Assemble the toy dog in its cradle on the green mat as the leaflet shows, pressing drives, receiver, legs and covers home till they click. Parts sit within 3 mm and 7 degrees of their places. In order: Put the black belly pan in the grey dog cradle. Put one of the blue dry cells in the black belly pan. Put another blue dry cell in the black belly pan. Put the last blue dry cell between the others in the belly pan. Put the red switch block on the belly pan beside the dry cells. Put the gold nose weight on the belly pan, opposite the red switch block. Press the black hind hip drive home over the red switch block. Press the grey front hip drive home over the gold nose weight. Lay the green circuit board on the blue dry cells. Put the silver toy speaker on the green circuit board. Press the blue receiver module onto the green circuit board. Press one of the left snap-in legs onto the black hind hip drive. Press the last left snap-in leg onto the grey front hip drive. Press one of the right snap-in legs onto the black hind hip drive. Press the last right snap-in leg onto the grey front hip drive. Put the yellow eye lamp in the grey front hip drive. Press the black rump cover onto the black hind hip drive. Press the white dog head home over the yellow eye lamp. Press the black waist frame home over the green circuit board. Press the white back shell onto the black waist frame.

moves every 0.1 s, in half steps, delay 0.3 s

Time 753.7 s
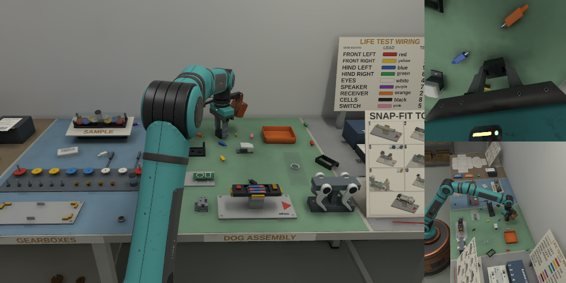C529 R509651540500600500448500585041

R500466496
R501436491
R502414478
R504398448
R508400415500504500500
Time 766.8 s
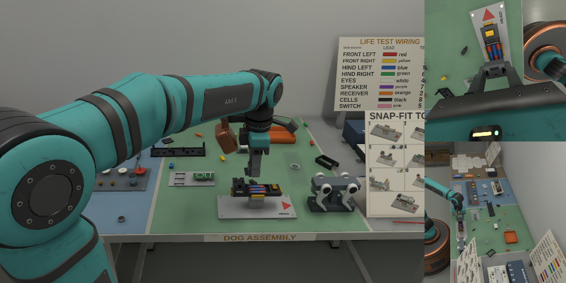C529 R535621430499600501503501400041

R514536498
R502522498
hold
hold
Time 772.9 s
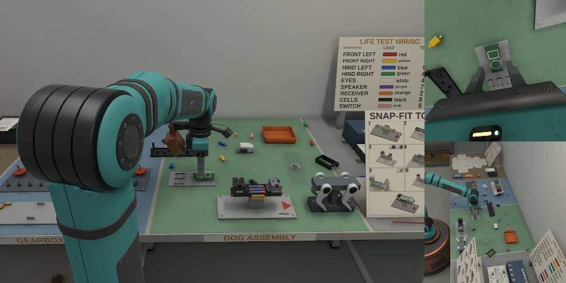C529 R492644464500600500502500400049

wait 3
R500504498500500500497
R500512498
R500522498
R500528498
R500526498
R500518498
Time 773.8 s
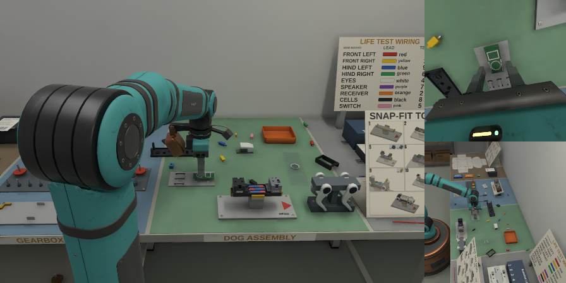C529 R492645464500600500502500400046

R500508498
hold
hold
hold
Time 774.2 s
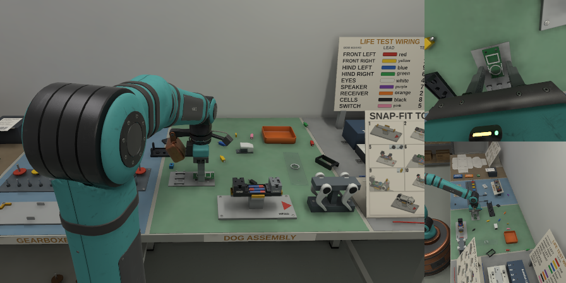C529 R492650464500600500502500400046

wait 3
R500498500500500500483
hold
hold
R500498498500500500496
hold
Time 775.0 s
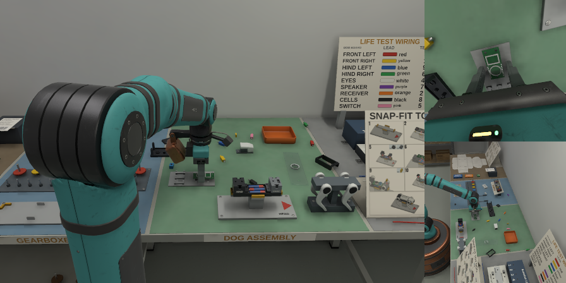C529 R492650464500600500502500400032

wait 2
R500484498
R500468498
R502442496
R508420490
R525400475
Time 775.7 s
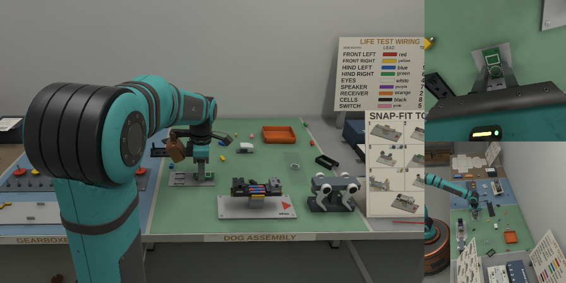C529 R492648464500600500503500400032

R547390455
R570404434
R588428418
R601460409
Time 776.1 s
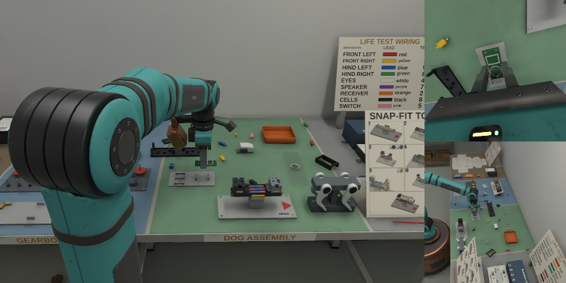C529 R496632460500600500503500400032

R607480403
R603494407498498498500
R594500413
R578512426
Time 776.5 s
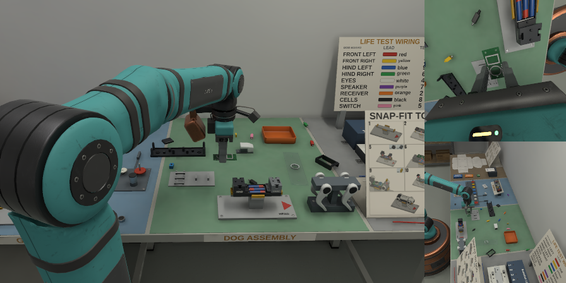C529 R513623445499600501503501400032

R562522442
R537528465
R517528483
R504518494
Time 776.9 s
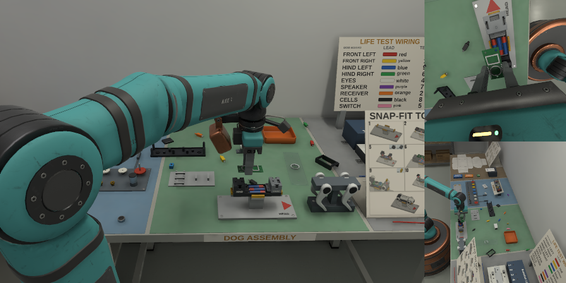C529 R528624431499600500503500400032

hold
hold
hold
hold
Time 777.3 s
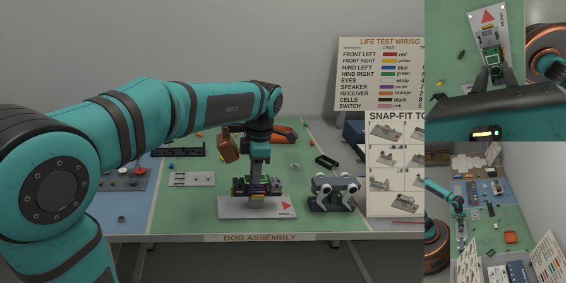C529 R530628429500600500503500400032

R500498498
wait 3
R498504498
R500510498
R500516498
R500518498
R498518498
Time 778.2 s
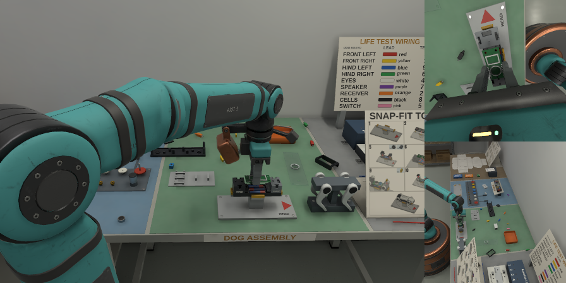C529 R530629429500600500503500400032

R498516498
R498514498
R500512498
R500510500
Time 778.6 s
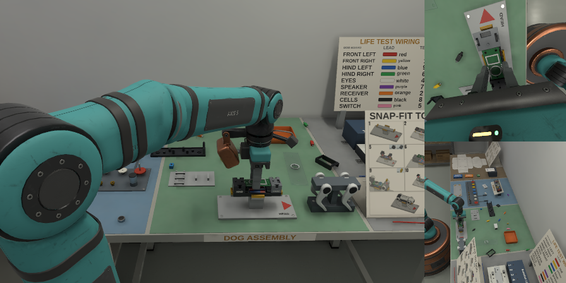C529 R530632429500600500503500400032

R500508500
R498508498
R498502498
hold
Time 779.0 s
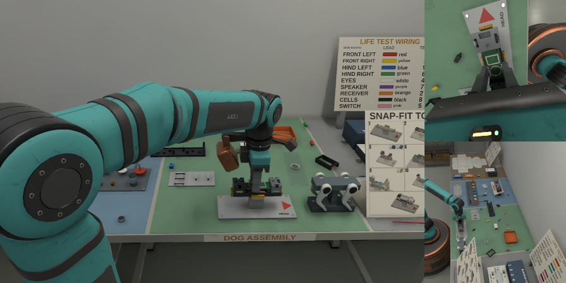C529 R530634429500600500503500400032

hold
hold
R498498498
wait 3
R500498500500500500510
R500498500500500500508
hold
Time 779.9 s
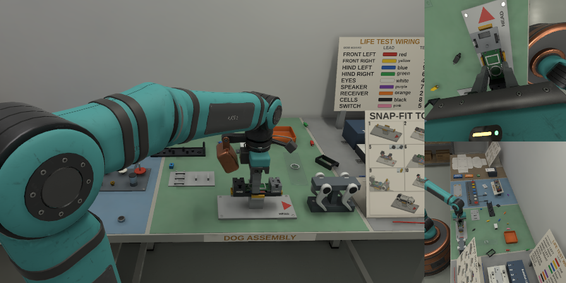C529 R530635429500600500503500400032

hold
hold
hold
R498486498
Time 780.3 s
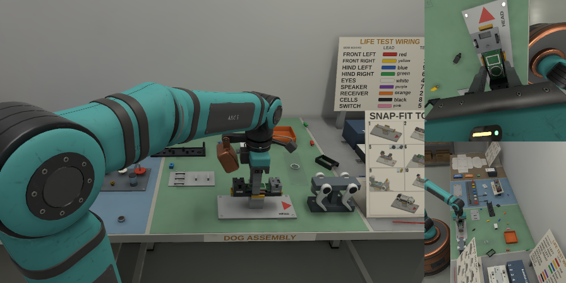C529 R530635429500600500503500400040

R498470498
R490444496
R472428493
R430438487
R389464482
R361486477
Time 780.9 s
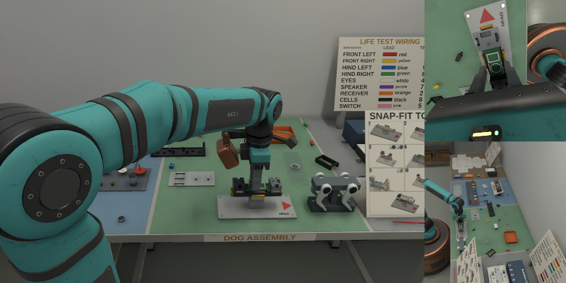C529 R530629429500600500504500400040

R351496475
R349498475
R349498475
R349498475500502502500
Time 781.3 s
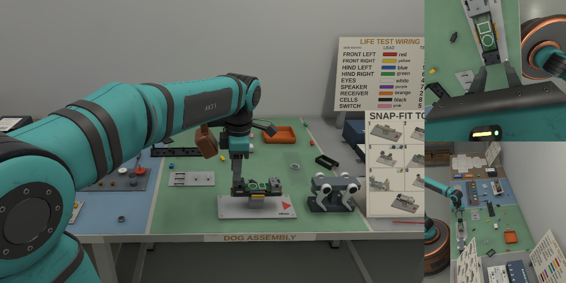C529 R510622426501600500503500400040

R349500475
R353502475
R359504476
R363518476
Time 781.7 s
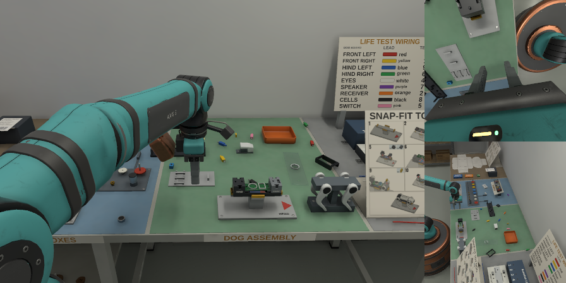C529 R483622422501600500503500400040

R365534477
R376556479
R394576483
R424586488
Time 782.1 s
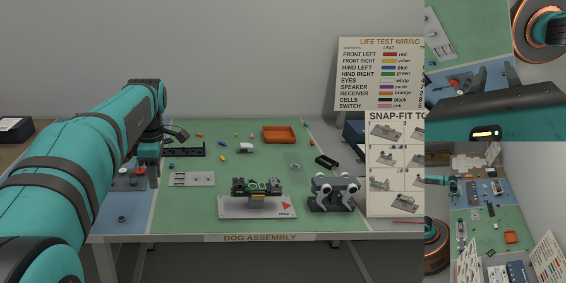C529 R458624418501600500502500400040

R452586491
R474568495
R488550498
R496528498502500502500
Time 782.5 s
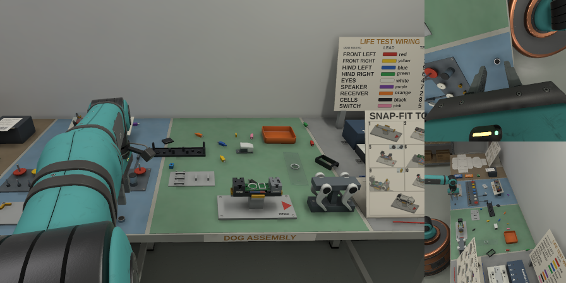C529 R440638415501600500502500400040

hold
hold
hold
hold
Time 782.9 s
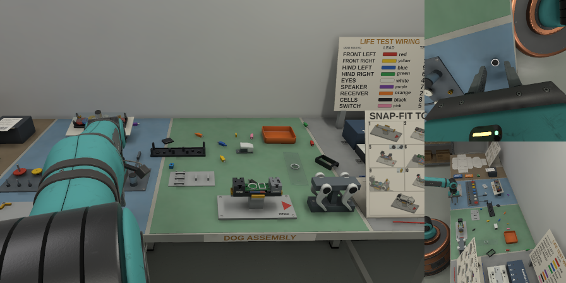C529 R438646415500600500502500400040

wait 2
R500500500500514500495
R500504500500530500500
R500514500500546500500
R500522498500550500500
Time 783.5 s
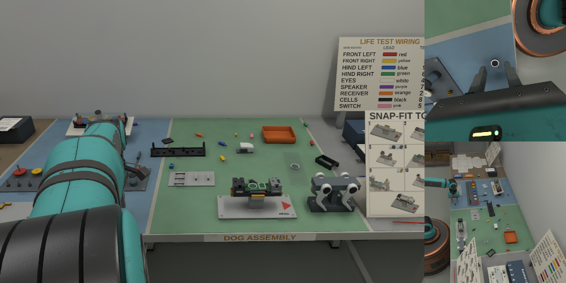C529 R438647415500600500500500400035

R500526498500536500500
R500524498
hold
hold
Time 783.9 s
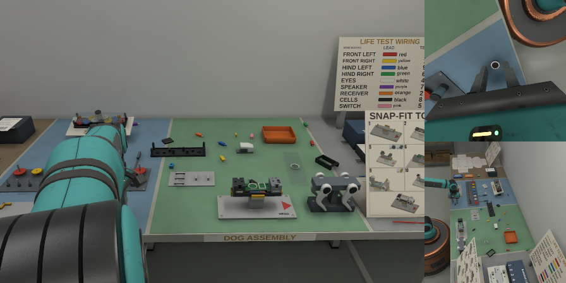C529 R438650415500600500473500404035

hold
hold
hold
hold
hold
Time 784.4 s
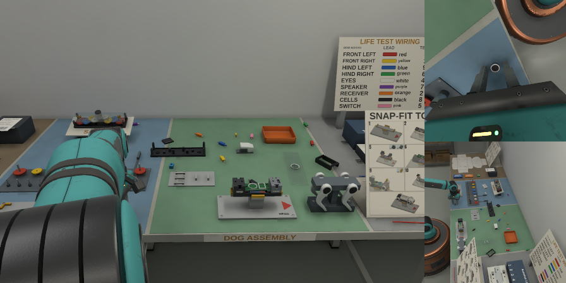C529 R438652415500600500472500404035

R499500498500500500482
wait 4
R499498498500500500496
hold
hold
R500484500
R502468499
R506440498
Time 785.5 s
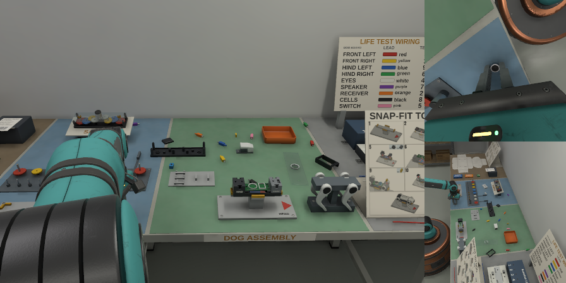C529 R438652415500600500472500404019

R514418498
R538396503
R567390509
R598402513499496498500
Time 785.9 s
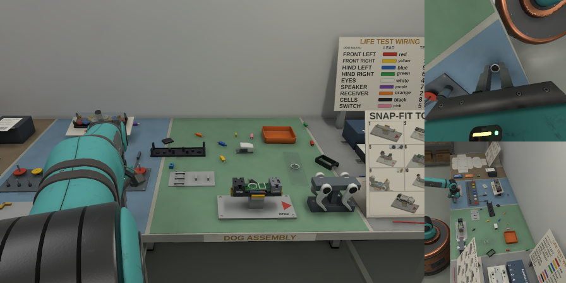C529 R439643415500600500472500404019

R618422518499492498500
R630448519499488498500
R638468519499486498500
R641486521501484496500
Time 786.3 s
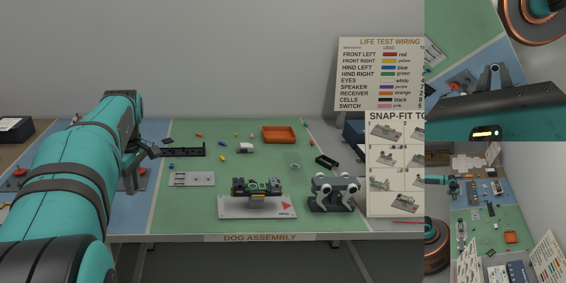C529 R454626417499600500474500403019

R644496521501482496500
R647500520499480496500
R647500520499480496500
R648500521499480496500
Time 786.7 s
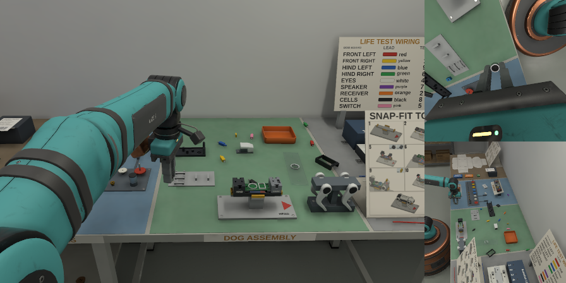C529 R479622421499600500483500401019

R647500521500480496500
R642500520500484498500
R631502519500486498500
R608512515500490498500
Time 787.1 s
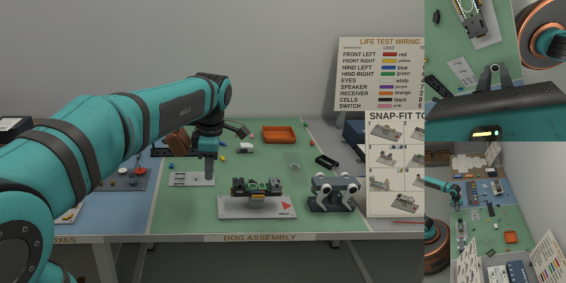C529 R505621425499600500496500400019

R584524510
R550532507
R524532503500498498500
R506522500
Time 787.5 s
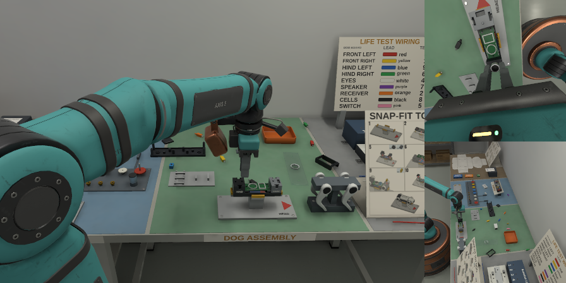C529 R526623429499600500503500400019

hold
hold
hold
hold
